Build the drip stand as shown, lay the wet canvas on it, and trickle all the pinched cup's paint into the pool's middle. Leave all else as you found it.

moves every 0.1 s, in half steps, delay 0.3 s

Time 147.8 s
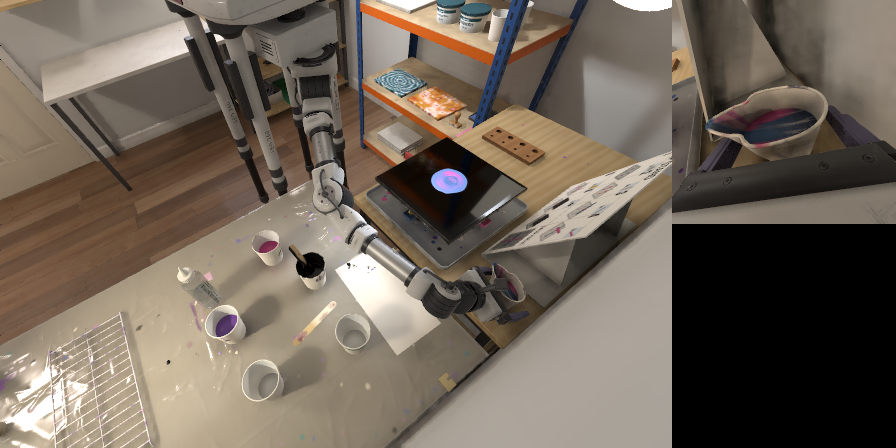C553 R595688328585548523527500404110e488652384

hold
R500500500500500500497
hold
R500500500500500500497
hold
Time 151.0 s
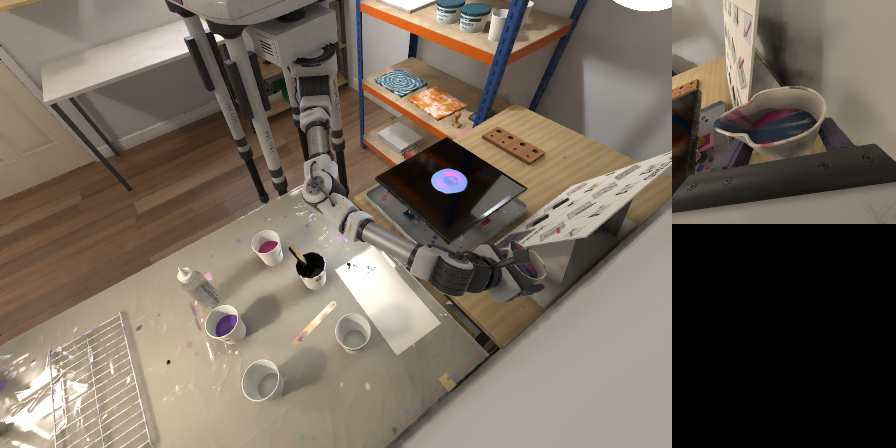C553 R595659329585548523527500404075e483641380

R496452565500490500500e467484496
R495474577500488500500
R494488583500486500500
R494496587502486500500
R494498587502488500500
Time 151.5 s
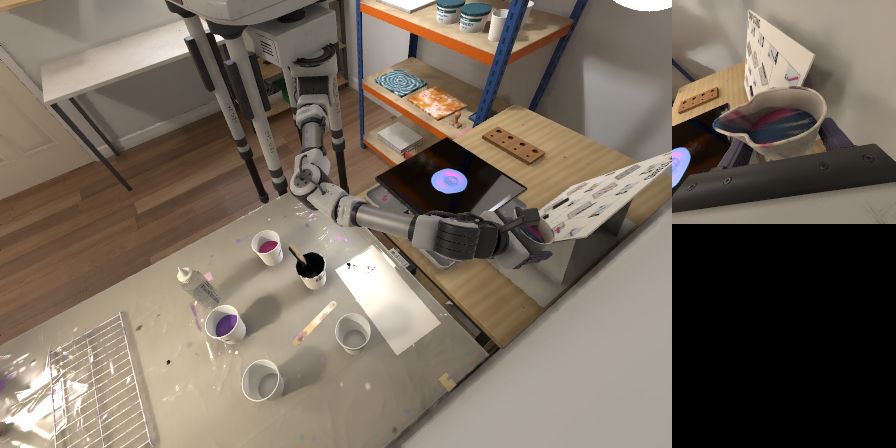C553 R595643338584548526530500405075e478634378

R492500588500488500500
R492500586500488500500
R494500585500488500500
R494500585500488500500
R492500586500486500500
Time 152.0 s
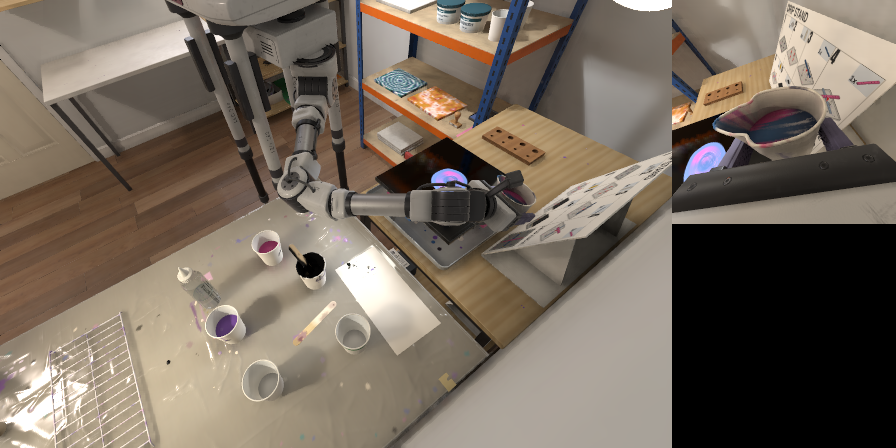C553 R594642363580548536541500409075e469637379

R492502586502486500500
R494512581502488500500
R494524571500490500500
R497538545
R500544518
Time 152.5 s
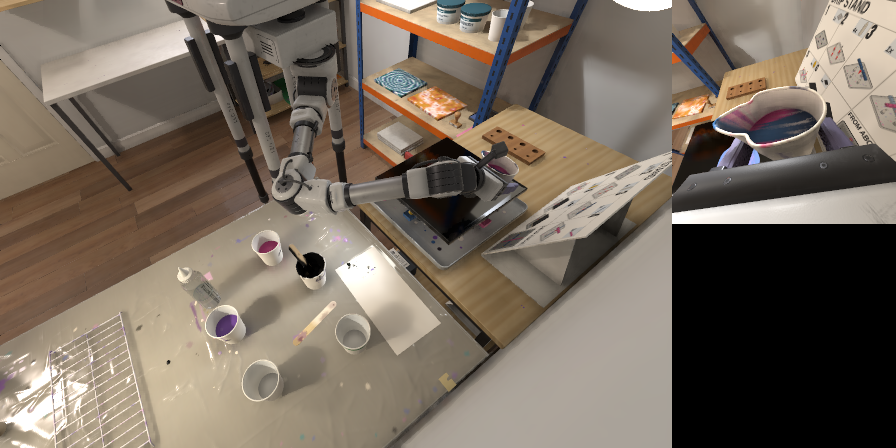C553 R592642386575548545551500414075e465639380

R500530502
hold
hold
hold
hold
